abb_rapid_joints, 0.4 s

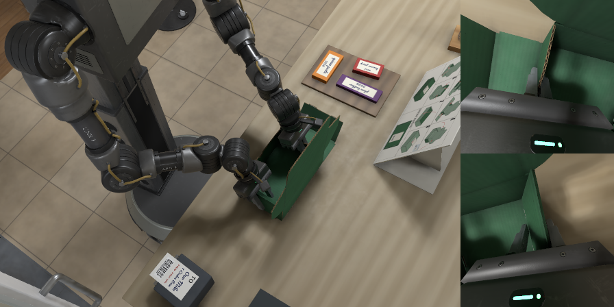R joints 10 10 -43 86 21 -70 35, 493 -148 33, 43 -8 -90, -19 -98 0, 37. L joints 17 1 -39 71 2 -61 28, 538 62 19, 41 -7 -91, -17 -99 0, 2. Torso joints 945. Base. Camera 713 -603 1265, -27 39 -88, 89 44 -8
T_ROB_R: MoveAbsJ [9.6,10.4,-43.5,86.3,20.9,-69.6,34.9], vmax, fine, tool0;
T_ROB_R: g_MoveTo 36.8;
T_ROB_L: MoveAbsJ [16.7,1.2,-38.9,70.6,1.7,-61.1,28.4], vmax, fine, tool0;
T_ROB_L: g_MoveTo 2.4;
Set_torso [945.2];
Set_base [0.0,0.0,0.0];

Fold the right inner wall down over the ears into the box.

T_ROB_R: MoveAbsJ [9.1,9.8,-40.0,84.6,16.8,-67.9,33.9], vmax, fine, tool0;
T_ROB_R: g_MoveTo 36.0;
T_ROB_L: MoveAbsJ [17.2,0.7,-38.8,67.8,1.7,-59.2,28.4], vmax, fine, tool0;
T_ROB_L: g_MoveTo 0.4;
Set_base [0.1,0.0,0.0];
